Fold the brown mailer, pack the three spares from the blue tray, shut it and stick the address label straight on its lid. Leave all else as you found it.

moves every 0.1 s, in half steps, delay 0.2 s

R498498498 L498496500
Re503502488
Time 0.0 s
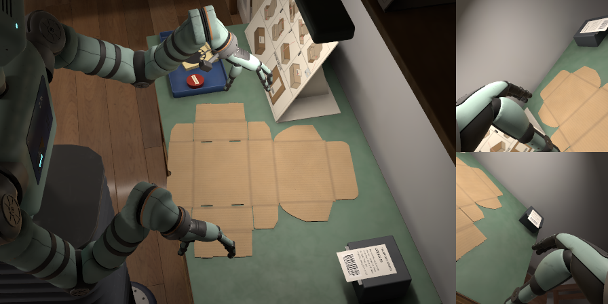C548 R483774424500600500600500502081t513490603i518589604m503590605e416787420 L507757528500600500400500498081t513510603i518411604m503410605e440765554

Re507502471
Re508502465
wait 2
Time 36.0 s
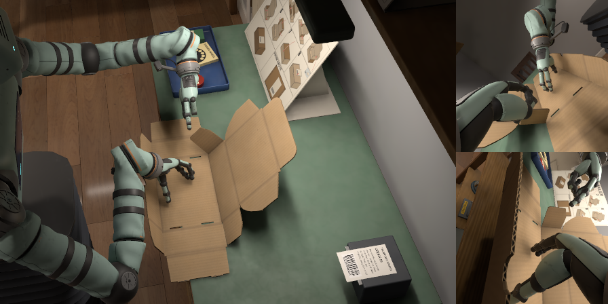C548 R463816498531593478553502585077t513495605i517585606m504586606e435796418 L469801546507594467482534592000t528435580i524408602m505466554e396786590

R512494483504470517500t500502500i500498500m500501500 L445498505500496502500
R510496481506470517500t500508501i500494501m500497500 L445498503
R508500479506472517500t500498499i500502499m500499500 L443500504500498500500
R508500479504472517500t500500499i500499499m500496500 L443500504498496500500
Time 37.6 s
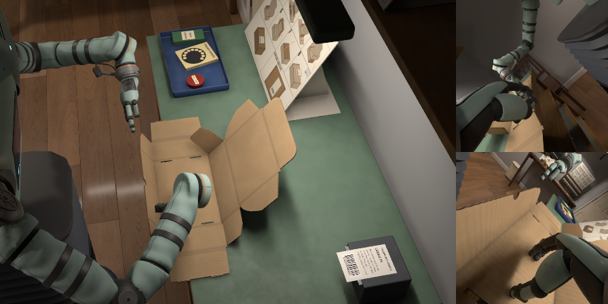C548 R469818487500600501487499599053t513505605i517570606m504572605e441782400 L431806548510594467472534590000t528435580i524408602m505466554e354791598

Rt500510499i500502500m500502500 L500508500
Rt499494500i500511501m500504501 L500536502
Rt499486501i500515501m500508501 L508548503
Rt499484501i500515501m500507501 L512526501
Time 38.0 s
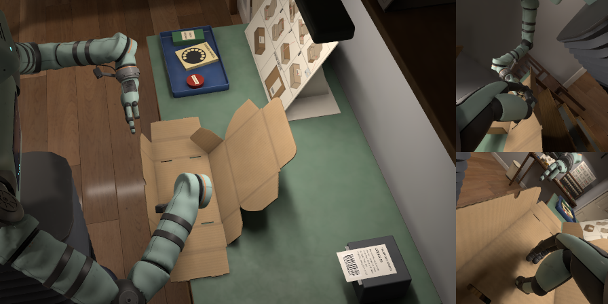C548 R469818487500600500487500599032t513518604i517559604m504566604e442782400 L431808548510594468472534590000t528435580i524408602m505466554e354791597

Rt499484500i501514500m500507501
Rt499484500i501510500m500505501
Rt499484499i500501500
R500498496t500487499i500496500
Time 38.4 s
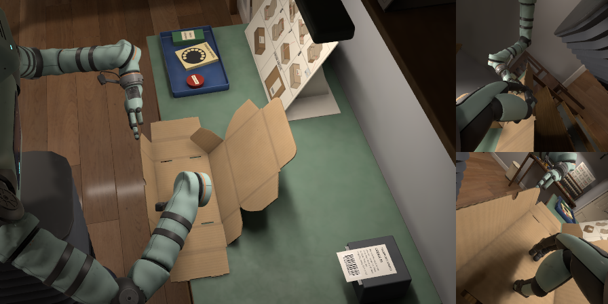C548 R469818488500600500487500599050t513511605i518576605m504572605e442782401 L433814549510594467472534590000t528435580i524408602m505466554e355794595

Rt500490499 L500498498
Rt500503500i500497500
Rt500508501m499500500
hold
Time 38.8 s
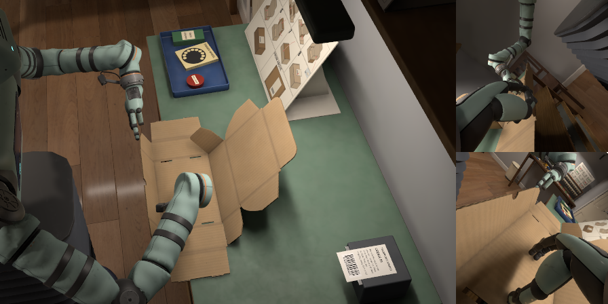C548 R469818487499600501487499599064t512497604i518574605m504574606e442782400 L433814549510594467472534590000t528435580i524408602m505466554e355794595

Rt500505500
Rm500499500 L500498498
L512496499
L528494499
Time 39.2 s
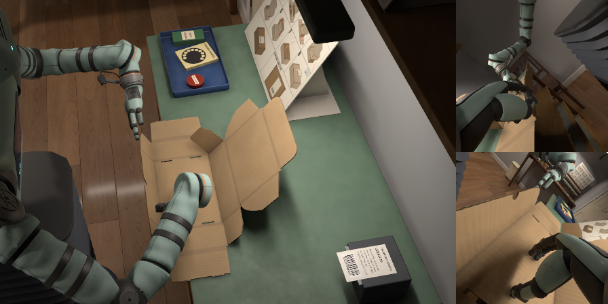C548 R469818487500600501487499599055t513505605i518573605m503574605e441782400 L433814549510594467472534590000t528435580i524408602m505466554e355794595

Rm500498500 L541486492i500501501
L550478483
Rm501499500 L547478471i500499500
L540482458i500498499
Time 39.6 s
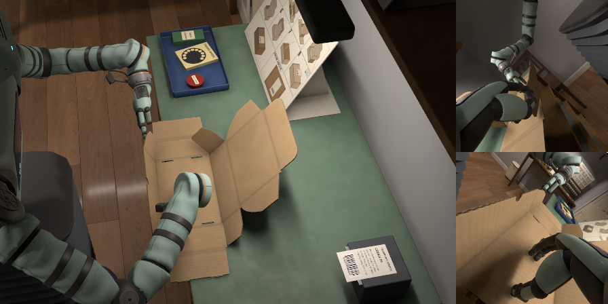C548 R469818487500600501487499599054t513506604i518573605m503573605e441782400 L440812548510594467472534590000t528435580i524409602m505466554e361794595

L531488451i500497499
L519494448
L507498452e519520474
L499500468498498498500e504518478
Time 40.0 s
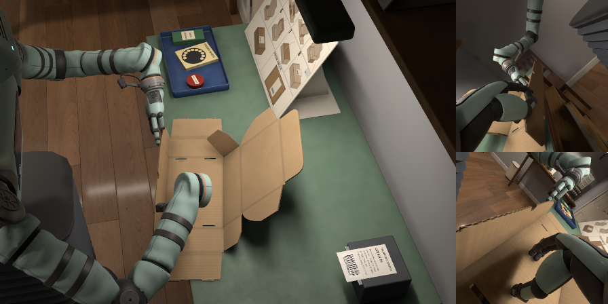C548 R469818487500600501487499599054t513506604i518573605m504572605e442782400 L449809539510594468472534590000t528435580i525408602m505466554e372794593

L489498513490492495500e474512495
L478494560485488492500e443506508
L460496578483488492500e423506508
L448506577481488492500
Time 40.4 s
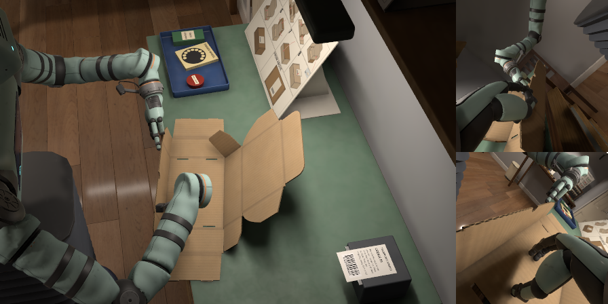C548 R469818487500600501487499599054t512506604i518573605m504572605e441782400 L448809537513592464470539587000t528435580i524407602m505466554e372797590

L448530575481486490500i500501500
L456552574483486490500
L464564575483488492500
L470568575483488492500
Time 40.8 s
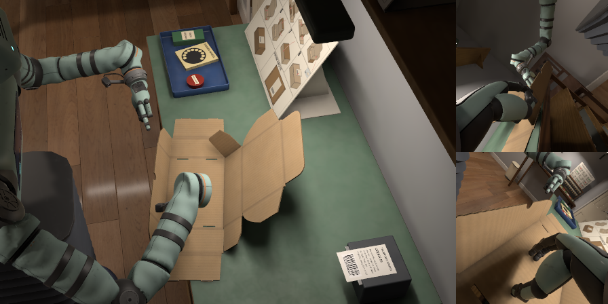C548 R469818487500600501487499599054t512506604i518573605m504572605e441782400 L439813554524585453465553577000t528435580i524408602m505466554e353799590

Rm499501500 L482568575483488492500
L497564568483488492500
L513556531487490493500
L525540488492492495500
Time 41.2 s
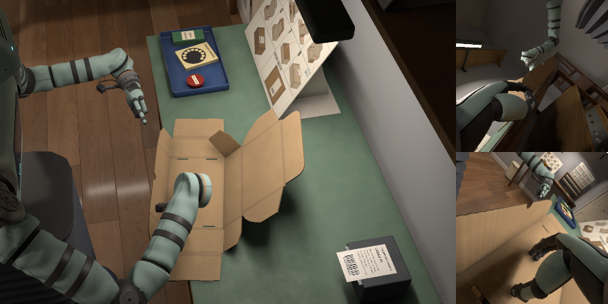C548 R469818487500600501487499599054t512506604i518573605m503572605e442782400 L434828571534575444462566565000t528435580i524408602m505466554e346802585

R498498498 L522510466496496498500
L512482461
L505458472
L501444486
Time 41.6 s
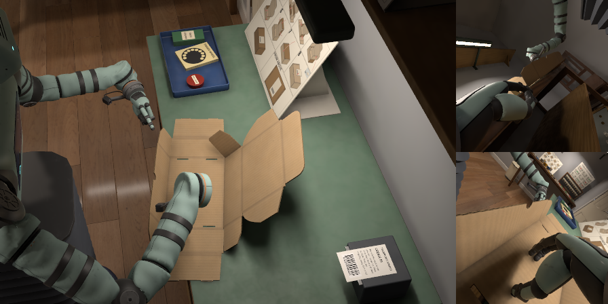C548 R469818487500600501487499599054t512506604i518573605m503572605e442782400 L439834569539570441461571559000t528435580i524408602m505466554e351806580

Rm501500501 L505436486502506500500
L510432481504512502500
L515430475506514505500
L517430470508516505500e535478530
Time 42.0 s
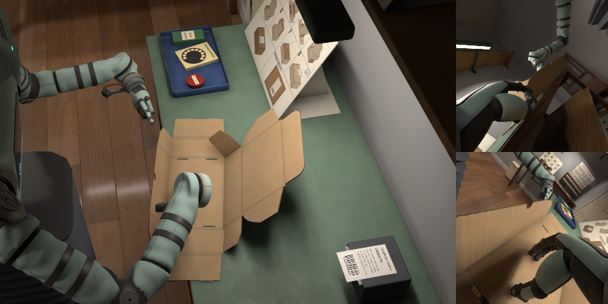C548 R469818487500600501487499599054t512506604i518573605m503573605e442782400 L440822565537572441462570561000t528435580i524408602m505466554e349805582

L522434462510518503500e548480527
L527442454510520503500
L531450449510520503500
Rm500501500 L534456445510518503500
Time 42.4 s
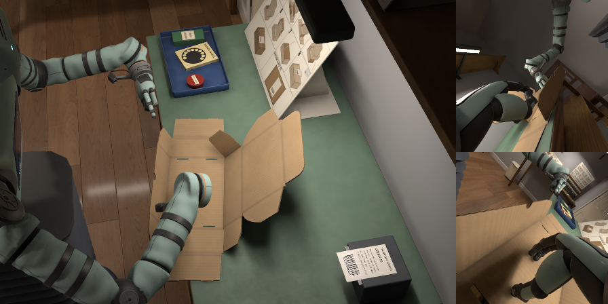C548 R469818487500600501487499599054t512506604i518573605m504572606e441782400 L444808557526577442469564570000t528435580i524408602m505466554e356800589

L528468441512516505500
L523482434516514506500
L519494432520514504500
L515504433522512504500
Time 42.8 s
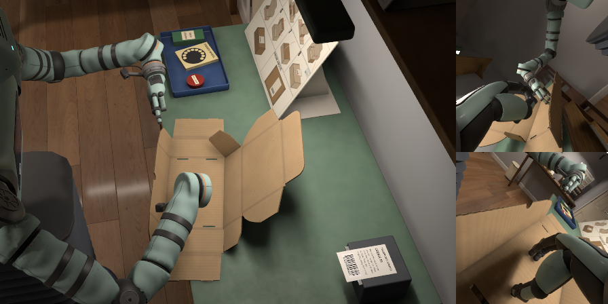C548 R469818487500600501487499599054t512506604i518573605m504573605e441782400 L451801545515583446477556579000t528435580i524408602m505466554e370795593

L512514437522508504500
L510520443520504504500
L506514464514502503500
hold
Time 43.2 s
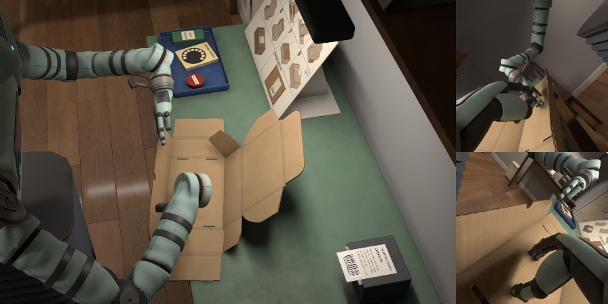C548 R469818487500600501487499599054t512506604i518573605m503573605e441782400 L454804531508591460481541589000t528435580i524408602m505466554e381793591

Rm500500499
L497490506
L493466525506500501500
L491440547514500501500e508452537
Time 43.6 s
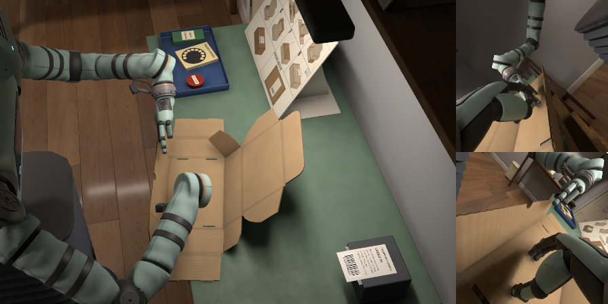C548 R469818487500600501487499599054t512506604i518573605m503573605e441782400 L455805528507593463481537591000t528435580i524408602m505466554e385793590

Rm500500501 L492426559516500504500e512438543
L498422558516500504500
L506428539516500504500
L515438512516500504500
